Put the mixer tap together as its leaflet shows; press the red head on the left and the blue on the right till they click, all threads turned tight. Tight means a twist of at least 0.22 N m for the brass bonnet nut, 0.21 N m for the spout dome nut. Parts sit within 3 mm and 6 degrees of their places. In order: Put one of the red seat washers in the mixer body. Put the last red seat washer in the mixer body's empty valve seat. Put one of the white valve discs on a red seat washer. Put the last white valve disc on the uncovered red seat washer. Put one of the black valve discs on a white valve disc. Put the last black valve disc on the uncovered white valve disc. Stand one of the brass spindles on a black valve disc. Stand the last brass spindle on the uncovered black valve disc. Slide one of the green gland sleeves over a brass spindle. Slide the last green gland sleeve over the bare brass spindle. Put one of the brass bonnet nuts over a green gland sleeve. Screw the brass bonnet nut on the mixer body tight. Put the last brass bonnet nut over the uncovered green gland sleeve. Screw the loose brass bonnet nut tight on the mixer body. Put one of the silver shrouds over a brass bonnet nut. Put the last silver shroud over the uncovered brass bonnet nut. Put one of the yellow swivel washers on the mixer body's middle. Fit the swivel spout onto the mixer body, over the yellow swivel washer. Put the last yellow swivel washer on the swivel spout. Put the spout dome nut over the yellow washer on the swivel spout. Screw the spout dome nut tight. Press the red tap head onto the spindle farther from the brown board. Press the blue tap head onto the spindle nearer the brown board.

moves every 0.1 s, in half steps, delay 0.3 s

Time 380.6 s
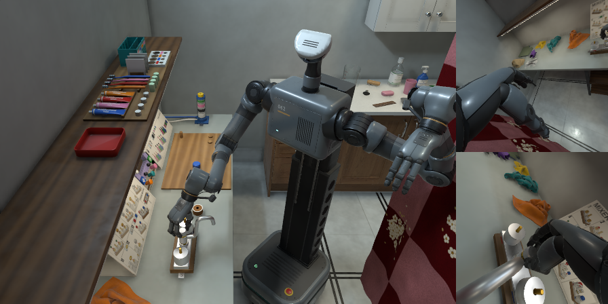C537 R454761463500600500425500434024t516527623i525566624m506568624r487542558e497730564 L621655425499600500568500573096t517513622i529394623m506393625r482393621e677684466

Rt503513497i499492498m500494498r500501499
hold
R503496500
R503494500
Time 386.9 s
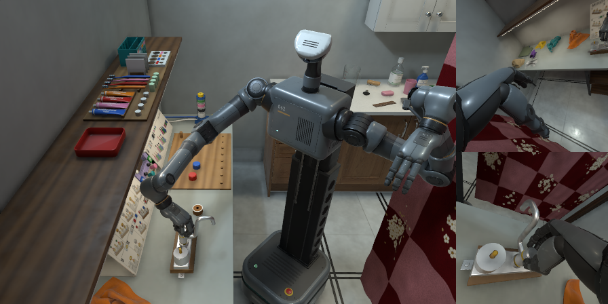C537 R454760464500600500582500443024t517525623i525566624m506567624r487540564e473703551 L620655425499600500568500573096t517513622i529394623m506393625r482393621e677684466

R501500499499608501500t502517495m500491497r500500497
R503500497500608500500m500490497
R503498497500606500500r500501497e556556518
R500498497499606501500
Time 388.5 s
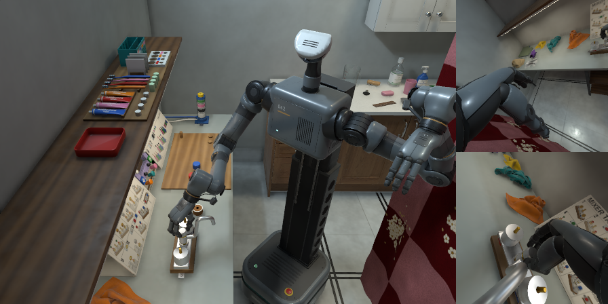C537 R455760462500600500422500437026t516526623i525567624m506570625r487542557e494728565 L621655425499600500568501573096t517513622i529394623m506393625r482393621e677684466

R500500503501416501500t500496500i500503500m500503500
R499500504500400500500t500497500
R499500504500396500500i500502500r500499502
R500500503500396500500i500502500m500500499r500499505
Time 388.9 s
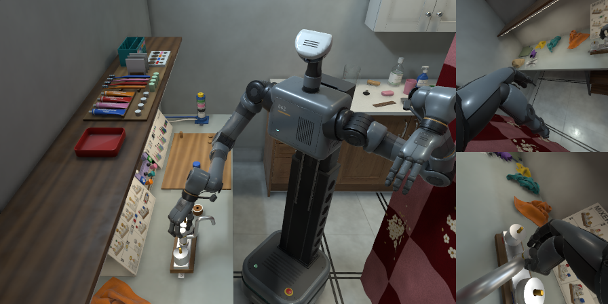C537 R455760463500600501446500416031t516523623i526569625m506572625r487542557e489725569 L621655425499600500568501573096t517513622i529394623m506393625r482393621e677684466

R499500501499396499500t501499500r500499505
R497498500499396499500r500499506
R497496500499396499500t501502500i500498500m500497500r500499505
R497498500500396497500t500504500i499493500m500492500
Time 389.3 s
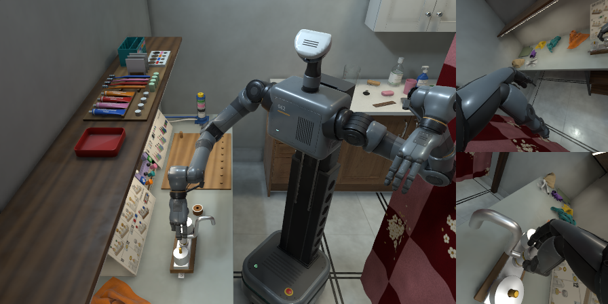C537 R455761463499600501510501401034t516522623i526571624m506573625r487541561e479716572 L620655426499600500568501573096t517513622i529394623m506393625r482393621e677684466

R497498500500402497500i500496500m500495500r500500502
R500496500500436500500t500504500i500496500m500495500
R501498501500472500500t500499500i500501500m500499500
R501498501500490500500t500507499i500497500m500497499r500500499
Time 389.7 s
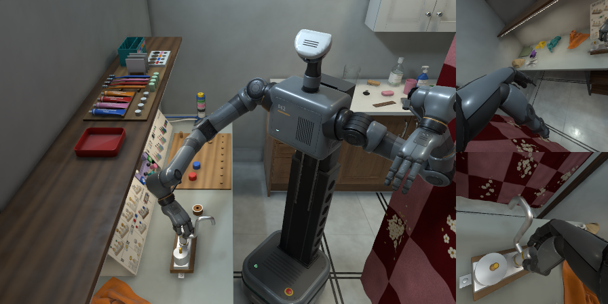C537 R454760463500600500581500442027t517524623i525568624m506568625r487540566e472702552 L620655425499600500568501573096t517513622i529394623m506393625r482393621e677684466

R501498501500500500500t500513497i500495499m500495498r500500497
R500500500500540500500
R501500499500582500500t501511498i500496499m500494498r500500497
R503498500500602500500t501513497i500495499m500493498r500500497
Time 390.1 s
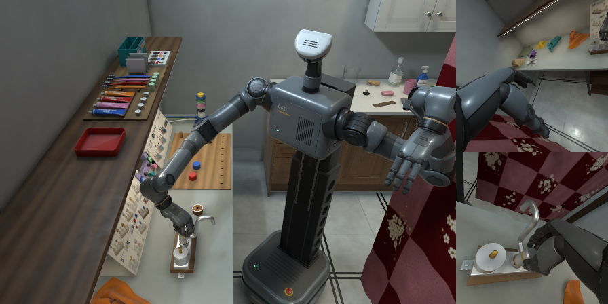C537 R454760464500600500588500452025t517525623i525566624m506567625r487540566e472701548 L621655426499600500568501573096t517513622i529394623m506393625r482393621e677684466

R503498500500606500500t501514497i500494499m500492498r500500497
R503500500499608499500t502516496i499493498m500491497r500500497e529548570
R501500499499608499500t503517495i499492498m500489496r500500497
R503500497500606500500
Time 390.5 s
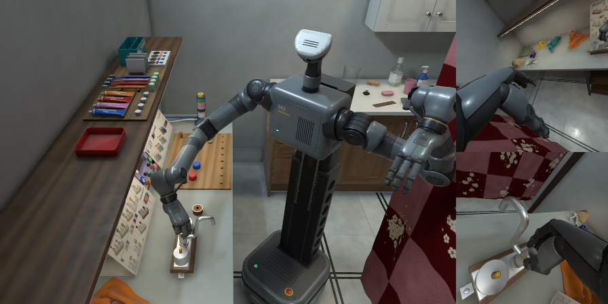C537 R454760463500600501538501408024t516526623i525565624m506568625r487540562e473709567 L621655426499600500568501573096t517513622i529394623m506393625r482393621e677684466

R503498497499606501500r500501498e561558494
R501498499499608501500r500501498
R501498499500600500500
R501498499501564501500
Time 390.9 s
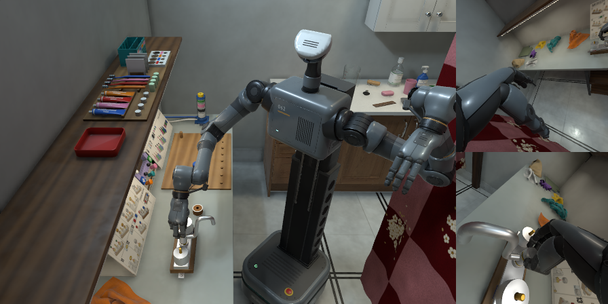C537 R455760463501600500462501408023t516526623i525565624m506567625r487540559e483721572 L620655425499600500568500573096t517513622i529394623m506393625r482393621e677684466

Rt503516496r500501499
hold
R501498501500500500500
R503498500500502500500t502512497i500494498m500492497r500501500
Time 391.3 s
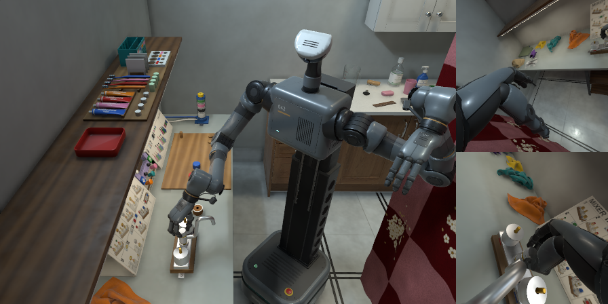C537 R455760462500600500423500436023t516526623i525565625m506568625r487541557e492726566 L621655425499600500568500573096t517513622i529394623m506393625r482393621e677684466

R503498500500504500500t500504499i500498499m500497499r500500501
R503498500501504501500t500499500i500501500m500501500r500499500
R503498500501500501500t500499500i500501500m500501500r500499500
R501498501500490500500t500498500i500502500m500501500
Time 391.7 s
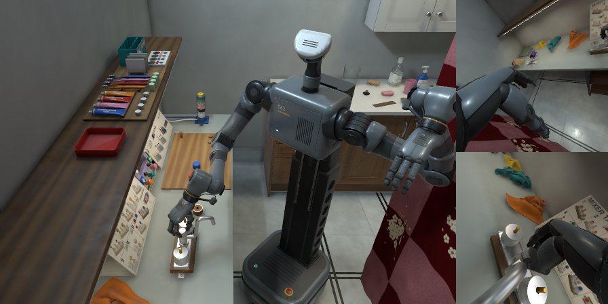C537 R455760462500600500423500437024t516526623i525566624m506568625r486542557e492727566 L620655425499600500568501573096t517513622i529394623m506393625r482393621e677684466

R501500501501454499500t500498500i500502500m500502500
R500500503501418499500t500496500i500504500m500503500
R499500504500400500500t500497500m500503499
R499500504500396500500i500503500r500500501
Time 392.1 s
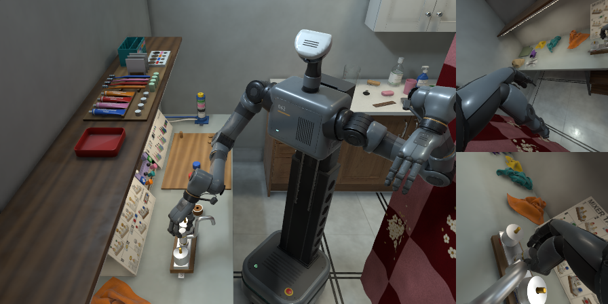C537 R455760462500600501432500427029t516524623i525568625m506571625r487541557e490725568 L621655425499600500568501573096t517513622i529394623m506393625r482393621e677684466

R499500504499396499500m500500499r500499505
R499498501499396499500r500499507
R497498500499396499500m500499500r500499506
R497498500499396499500t501502500i500497500m500498500r500500506
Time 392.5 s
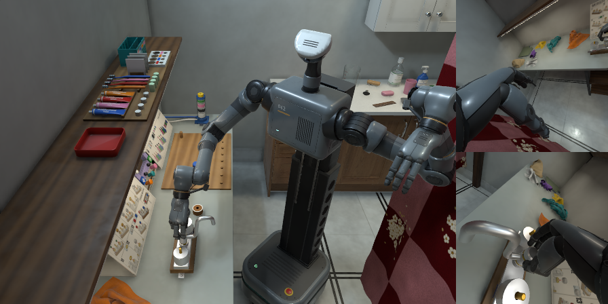C537 R455761463500600501500501400035t516521623i526572625m506573624r487541558e477714572 L621655426499600500568501573096t517513622i529394623m506393625r482393621e677684466

R499498501499396499500t501506500i500495500m500493500
R500498500500402500500
R500498500501434499500t500503500i500495500
R501498499501470499500t500498500i500495500m500501500
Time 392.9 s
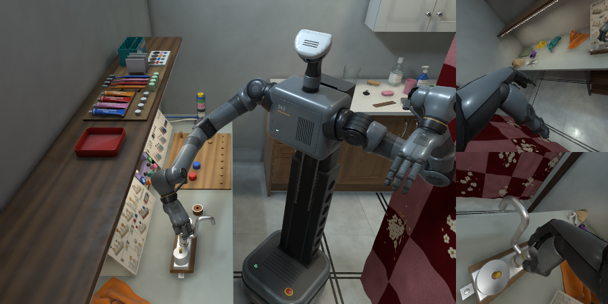C537 R454761464499600500569500428030t517523623i526570625m506570624r487540566e471704558 L621655425499600500568501573096t517513622i529394623m506393625r482393621e677684466

R501498501500490500500t500505499i500498499m500498499r500500499
R500498503500502500500t501514497i500496499m500495498r500500497
R500500500500540500500
R501500499500582500500r500500497
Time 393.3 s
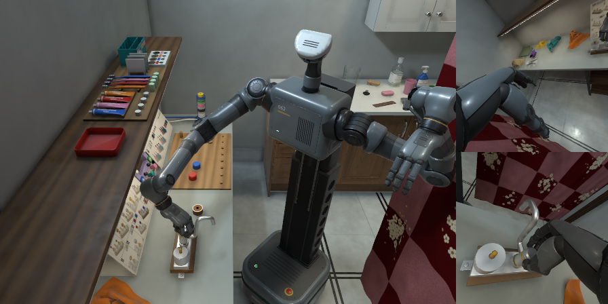C537 R454760463500600500588500453027t517523623i525566625m506568624r487540567e472700548 L621655425499600500568501573096t517513622i529394623m506393625r482393621e677684466

R503500500500602500500t501514497i500495499m500494499r500500497
R503500500500606500500t501515496i500494498m500493498r500500497
R503500500499606499500t502516496i499493498m500491497r500500497e526544572
R503500497499606499500t502517496i499492498m500490497r500500497
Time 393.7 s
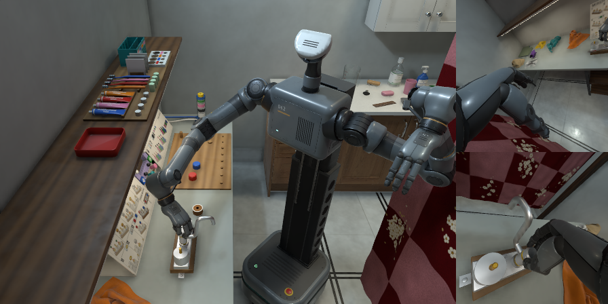C537 R454760463500600501555501417024t517526623i525566625m506568624r487541563e472706563 L621655425499600500568501573096t517513622i529394623m506393625r482393621e677684466

R503500497499608501500t503516496
R503500497499608501500r500501497
R503500497499608501500
R500500497500600500500
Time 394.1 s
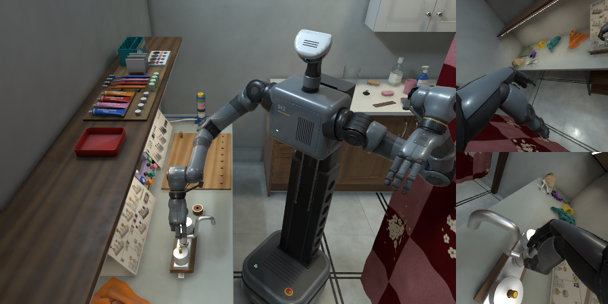C537 R455760463500600501480501402023t516527623i525566625m506568625r487541559e478716573 L620655425499600500568500573096t517513622i529394623m506393625r482393621e677684466

R501498499500564500500m500490496r500501499
hold
hold
hold
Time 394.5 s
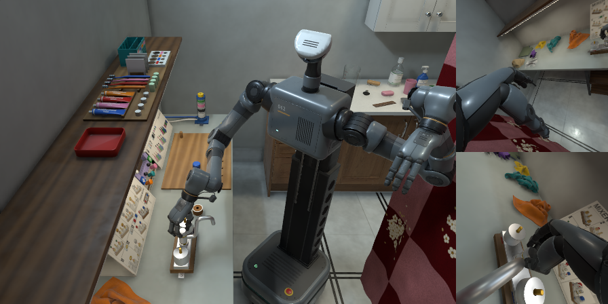C537 R455760462501600500424501435023t516527623i525566625m506568625r487542557e489725567 L621655425499600500568500573096t517513622i529394623m506393625r482393621e677684466

R503500500500504500500t502512497i500494498m500492497
R503500500500506500500t501504499i500498499m500497499
R503498500500502500500t500499500i500501500m500501500
R501500501501490501500t500499500i500501500m500501500
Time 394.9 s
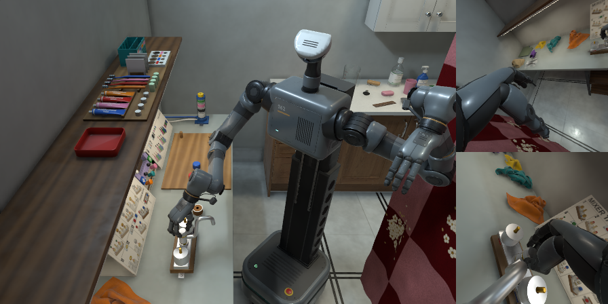C537 R455760462500600500423500436023t517527623i525566625m506568625r486542557e489725567 L620655425499600500568500573096t517513622i529394623m506393625r482393621e677684466

R501500501501452501500t500498500i500502500m500501500
R503500503500416500500t500498500i500502500m500502500
R500500506500400500500t500496500i500504500m500503500
R499500504500396500500m500503499
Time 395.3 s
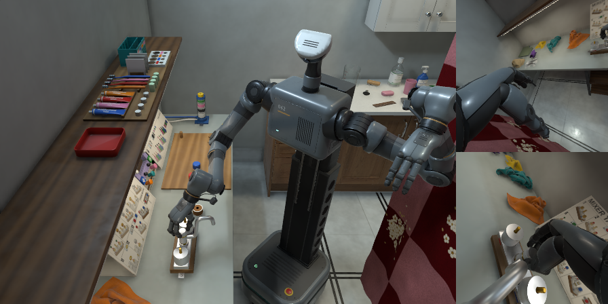C537 R455760462500600501432500426027t516525623i525568625m506570625r486542557e488724568 L621655425499600500568501573096t517513622i529394623m506393625r482393621e677684466

R497498503499396499500r500500501
R496498501499398499500i500502500m500499500r500499505
R497498500500396500500m500499500r500498506
R497498500500396500500t501503500i500497500m500498500r500498509
